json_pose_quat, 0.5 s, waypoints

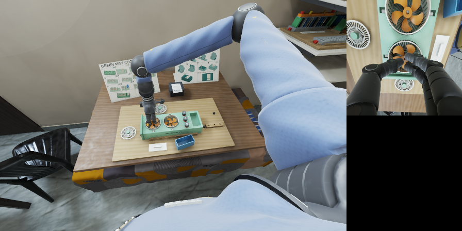R 666 -58 930, 0 0 -100, -98 18 0, 0, tips 0 -13 174, 15 10 178, -15 10 178. Base. Head -18 50. Camera 131 -28 1586, 61 -19 -77, -30 -95 0
{"arm": {"position": [0.666, -0.058, 0.930], "rotation": [0.001, 0.639, -0.769, 0.002], "gripper": 0.000, "thumb": [0.000, -0.013, 0.174], "index": [0.015, 0.010, 0.178], "middle": [-0.015, 0.010, 0.178]}, "base": [0.000, 0.000, 0.000], "head": [-0.307, 0.867]}

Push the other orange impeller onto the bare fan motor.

{"arm": {"position": [0.666, -0.058, 0.911], "gripper": 0.004, "thumb": [0.000, -0.016, 0.176]}, "head": [-0.309, 0.867]}
